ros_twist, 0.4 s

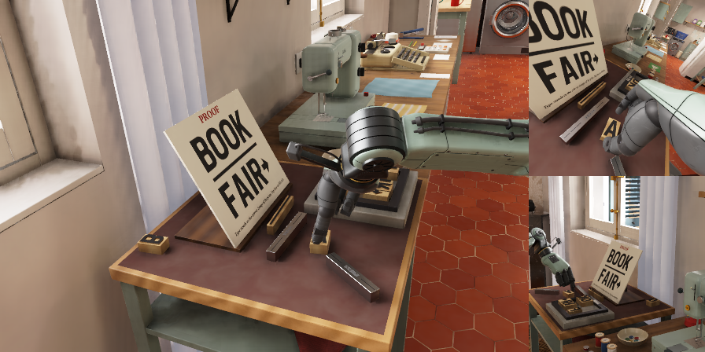R 506 -18 52, 29 -1 -96, -5 -100 0, 37, tips 20 18 148, 20 94 150, 8 53 89, -13 48 80. Base. Camera 452 657 484, 20 -88 -44, -98 -19 -6

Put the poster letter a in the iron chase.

twist: {linear: {x: -0.004, y: -0.005, z: -0.026}, angular: {x: 0.00, y: 0.00, z: -0.01}}
gripper: {position: 0.037}
thumb: {thumb_x: 0.000, thumb_y: 0.000, thumb_z: 0.000}
index: {index_x: 0.000, index_y: 0.000, index_z: 0.000}
middle: {middle_x: 0.000, middle_y: 0.000, middle_z: 0.000}
ring: {ring_x: 0.000, ring_y: 0.000, ring_z: 0.000}
cmd_vel: {linear: {x: 0.000, y: 0.000}, angular: {z: 0.000}}
